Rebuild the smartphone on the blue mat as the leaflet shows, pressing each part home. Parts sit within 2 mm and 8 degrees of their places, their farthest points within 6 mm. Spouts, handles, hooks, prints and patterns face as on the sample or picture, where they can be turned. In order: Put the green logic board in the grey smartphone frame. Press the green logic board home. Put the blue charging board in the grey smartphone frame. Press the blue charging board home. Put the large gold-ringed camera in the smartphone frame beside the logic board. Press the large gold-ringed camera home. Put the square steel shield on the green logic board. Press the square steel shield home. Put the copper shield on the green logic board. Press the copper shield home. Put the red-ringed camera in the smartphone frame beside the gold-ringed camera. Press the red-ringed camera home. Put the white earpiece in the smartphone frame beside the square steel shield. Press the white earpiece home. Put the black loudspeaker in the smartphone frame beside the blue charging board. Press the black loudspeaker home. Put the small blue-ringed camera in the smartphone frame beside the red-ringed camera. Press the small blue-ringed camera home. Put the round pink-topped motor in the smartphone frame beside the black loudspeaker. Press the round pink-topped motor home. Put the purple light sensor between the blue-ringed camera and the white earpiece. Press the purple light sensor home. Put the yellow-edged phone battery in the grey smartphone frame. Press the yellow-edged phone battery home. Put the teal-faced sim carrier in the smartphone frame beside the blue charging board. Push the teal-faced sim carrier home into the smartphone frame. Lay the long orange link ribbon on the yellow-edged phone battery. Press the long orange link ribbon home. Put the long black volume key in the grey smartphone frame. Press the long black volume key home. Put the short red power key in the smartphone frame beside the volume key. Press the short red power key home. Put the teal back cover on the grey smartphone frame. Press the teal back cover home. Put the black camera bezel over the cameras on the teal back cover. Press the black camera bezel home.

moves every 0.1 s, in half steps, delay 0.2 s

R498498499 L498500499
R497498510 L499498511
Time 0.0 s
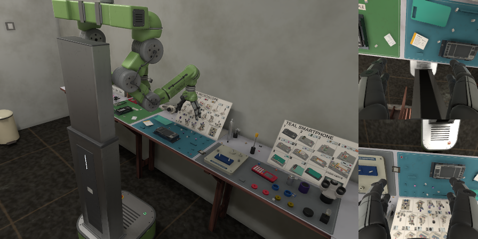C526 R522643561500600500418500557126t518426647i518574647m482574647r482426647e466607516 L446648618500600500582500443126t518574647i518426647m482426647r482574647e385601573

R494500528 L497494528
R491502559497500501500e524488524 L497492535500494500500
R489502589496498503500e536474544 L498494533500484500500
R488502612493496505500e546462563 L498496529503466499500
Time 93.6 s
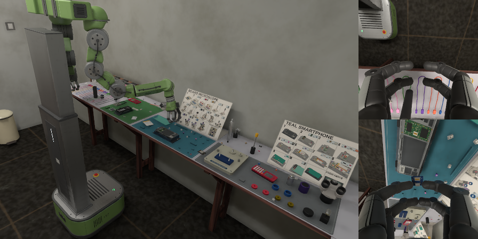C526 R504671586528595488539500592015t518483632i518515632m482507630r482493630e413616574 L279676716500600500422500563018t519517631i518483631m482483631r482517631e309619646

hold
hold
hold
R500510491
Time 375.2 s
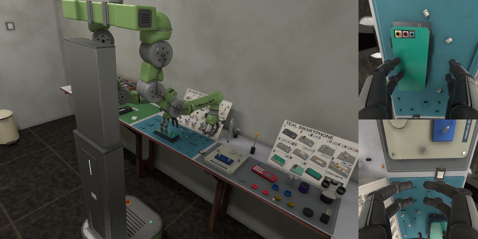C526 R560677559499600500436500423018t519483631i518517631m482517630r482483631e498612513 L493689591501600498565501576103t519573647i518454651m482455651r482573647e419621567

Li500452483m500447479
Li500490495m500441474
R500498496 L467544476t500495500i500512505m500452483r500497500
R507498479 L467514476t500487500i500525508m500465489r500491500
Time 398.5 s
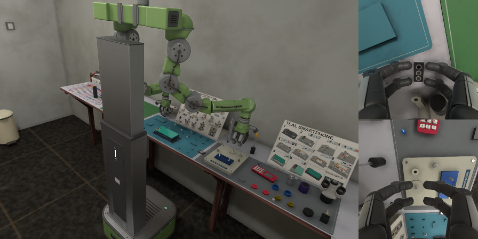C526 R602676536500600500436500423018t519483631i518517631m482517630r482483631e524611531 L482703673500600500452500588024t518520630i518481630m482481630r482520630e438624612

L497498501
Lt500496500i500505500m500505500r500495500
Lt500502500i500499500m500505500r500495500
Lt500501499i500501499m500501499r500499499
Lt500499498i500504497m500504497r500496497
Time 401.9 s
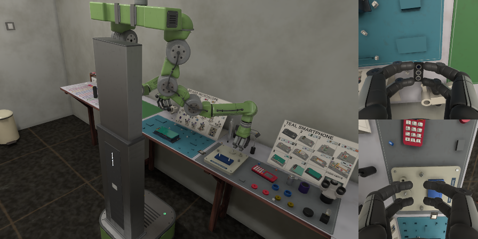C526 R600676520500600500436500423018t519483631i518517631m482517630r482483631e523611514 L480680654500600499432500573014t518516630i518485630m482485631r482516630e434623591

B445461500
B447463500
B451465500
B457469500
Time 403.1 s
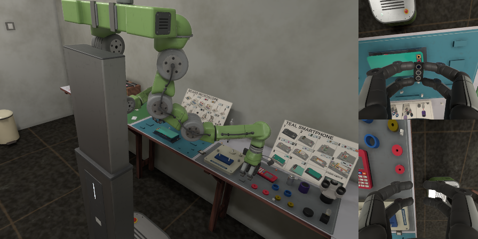C526 R596676464500600501436501423018t519483631i518517631m482517630r482483631e519611460 L476680598500600500432500573014t518516630i518485630m482485631r482516630e430623537

hold
hold
hold
hold
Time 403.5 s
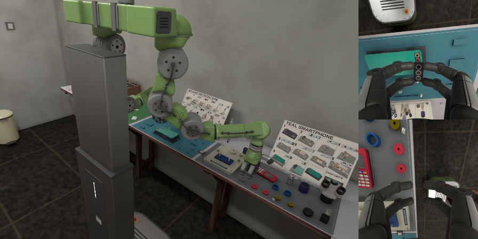C526 R596676465500600500436500423018t519483631i518517631m482517630r482483631e519611460 L476680599500600500432500573014t518516630i518485630m482485631r482516630e430623537

hold
L494516499500494500500
L492532494500490500500
L492544494500486500500
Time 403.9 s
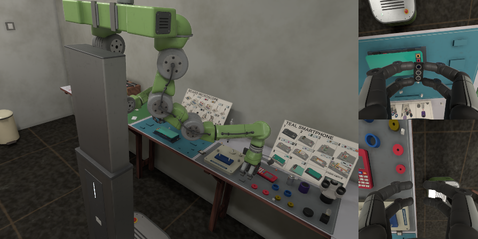C526 R596676465500600500436500423018t519483631i518517631m482517630r482483631e519611460 L476680598500600500432500573014t518516630i518485630m482485631r482516630e430623537

L494544494501484498500
L495532497
L498518499502496501500
L499508502
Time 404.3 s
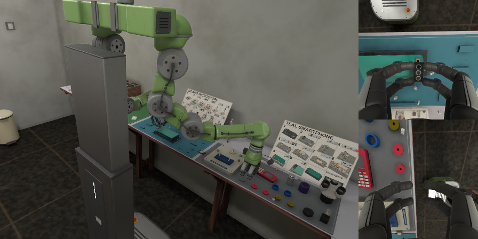C526 R596676465500600500436500423018t519483631i518517631m482517630r482483631e519611460 L475688598500600500425500566014t518516630i518485630m482485631r482516630e429624536

L500504500
L498502499
hold
hold
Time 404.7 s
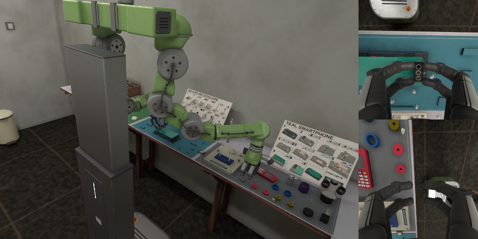C526 R596676465500600500436500423018t519483631i518517631m482517630r482483631e519611460 L475691598499600500424499565014t518516630i518485630m482485631r482516630e429624536

hold
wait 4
L496502498501498498500
L496506495501496498500
L496510495
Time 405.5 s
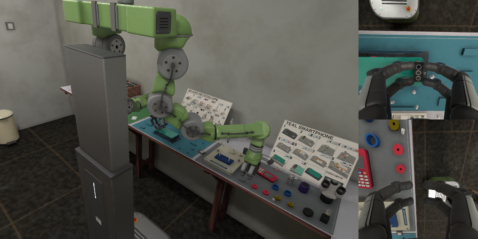C526 R596676465500600500436500423018t519483631i518517631m482517630r482483631e519611460 L475691598499600500424499565014t518516630i518485630m482485631r482516630e429624536

L498510499
L500508500
hold
hold
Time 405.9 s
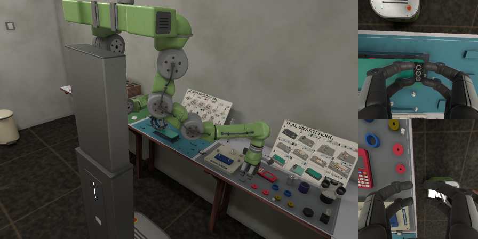C526 R596676465500600500436500423018t519483631i518517631m482517630r482483631e519611460 L475693597500600501423500564015t518516630i518485630m482485630r482516630e429624535

L498502499
hold
L497502501
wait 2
Lt500499500i500502499m500502499r500497499
L497504501t500500501i500501500m500501500r500499500
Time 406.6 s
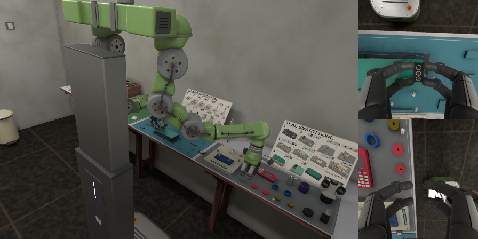C526 R596676465500600500436500423018t519483631i518517631m482517630r482483631e519611460 L475693597500600501423500564015t518516630i518485630m482485630r482516630e429625535

Lt500501500i500499500m500499500r500501500
L497500501t500502500i500498500m500498500r500502500
L498496499
L498490499t500501500
Li500499500m500499500
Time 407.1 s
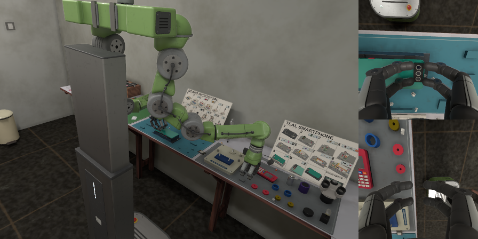C526 R596676465500600500436500423018t519483631i518517631m482517630r482483631e519611460 L475693597500600501423500564017t518517630i518484630m482484630r482517630e429625535

hold
hold
Lt500500501i500499501m500499500
Lt500497501i500502501m500502500r500497500
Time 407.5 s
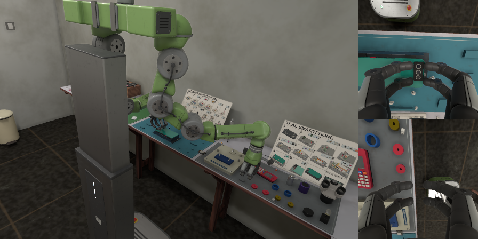C526 R596676465500600500436500423018t519483631i518517631m482517630r482483631e519611460 L475692597500600501423499564019t518518630i518483630m482483630r482517630e429624535

L499500502498500499500t500498500i500502500m500502499r500498499
Lt500496498i500506497m500507497r500494497
L499502502t500500499i500501500m500501500r500499500
L498508499t500497499i500504498m500504499r500496499
L498512499t500500502i500499502m500499502r500501502
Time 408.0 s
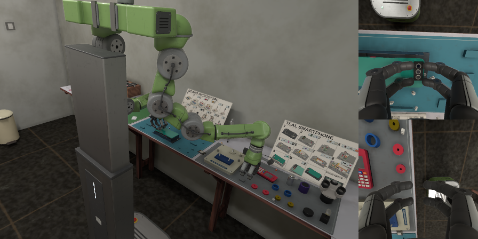C526 R596676465500600500436500423018t519483631i518517631m482517630r482483631e519611460 L475692597500600500423500564014t518516630i518485630m482485629r482515630e429624536

L496516498t500499500i500502500m500502500r500498500
L495526497t500498499i500505498m500505498r500495498
L494536494
L492536494i500504499m500504499r500496499
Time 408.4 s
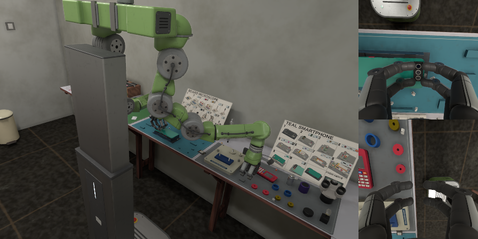C526 R596676464500600501436500423018t519483631i518517631m482517630r482483631e519611460 L475693598501600500423500564010t518514629i518487629m482487629r482513629e429624536

Li500504500m500504500r500496500
Lt500497502i500505501m500504500r500497501
Lm500505500
L491524495r500498501
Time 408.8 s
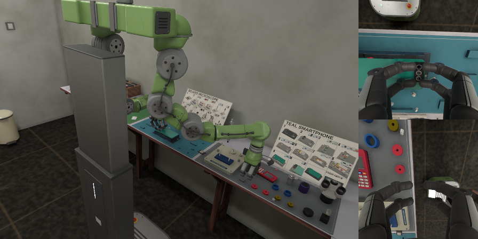C526 R596676464500600501436501423018t519483631i518517631m482517630r482483631e519611460 L476694597501600501423500564009t518513626i518489626m482489627r482510626e429624536

L491490495t500502503i500499502m500499502r500504502
L493448496t500510504i500489504m500486504r500515504
L497414501t500516503i500480504m500478504r500522504
L498404499t500516503i500482502m500481502r500519502
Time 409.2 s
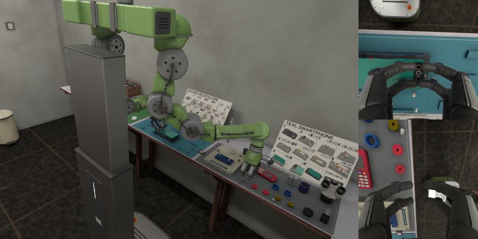C526 R596676464500600501436500423018t519483631i518517631m482517630r482483631e519611460 L475694597500600500423500564006t518512628i518490627m482492627r482508627e429625536

L496408495r500512501
L497414496
L500430500t500501500m500498500
L499452502
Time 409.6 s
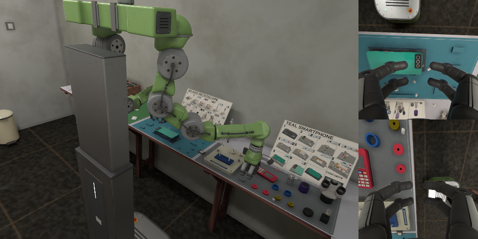C526 R596676465500600500436500423018t519483631i518517631m482517630r482483631e519611460 L475676597500600500423500564042t518530632i518471631m482472631r482529631e429623535

L499474502t500499499
hold
hold
hold
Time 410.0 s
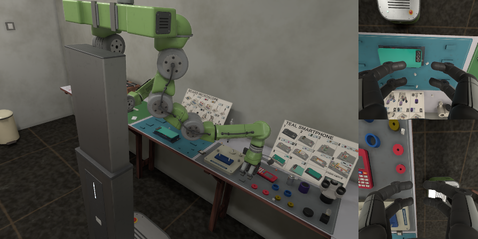C526 R596676465500600500436500423018t519483631i518517631m482517630r482483631e519611460 L475666597500600500423500564045t518531632i518470631m482470630r482530631e430620537

hold
hold
hold
L498500499
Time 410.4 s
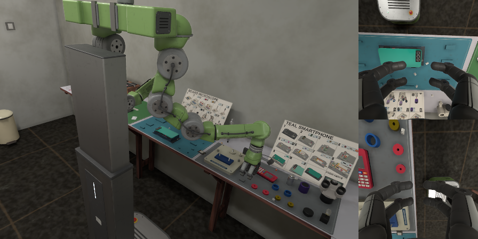C526 R596676465500600500436500423018t519483631i518517631m482517630r482483631e519611460 L475665597500600500423500564045t518531631i518470631m482470630r482530631e430620537

hold
L496500498
hold
hold
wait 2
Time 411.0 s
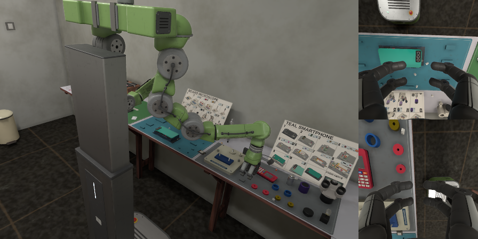C526 R596676465500600500436500423018t519483631i518517631m482517630r482483631e519611460 L475666597500600500423500564045t518531631i518470631m482470630r482530631e430620536

hold
hold
hold
hold
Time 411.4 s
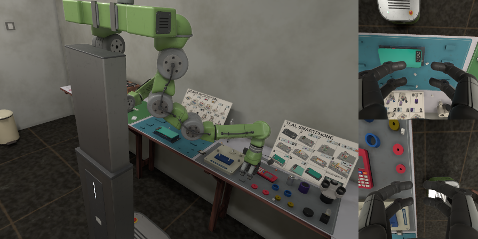C526 R596676465500600500436500423018t519483631i518517631m482517630r482483631e519611460 L475666597500600500423500564045t518531631i518470631m482470630r482530631e430620536

hold
L498500499
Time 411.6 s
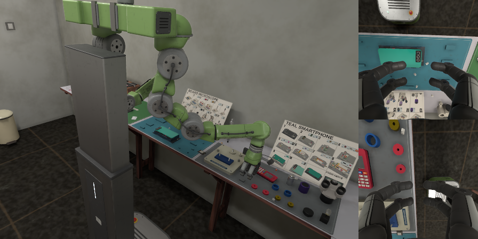C526 R596676465500600500436500423018t519483631i518517631m482517630r482483631e519611460 L475666597500600500423500564045t518531631i518470631m482470630r482530631e430620536

done
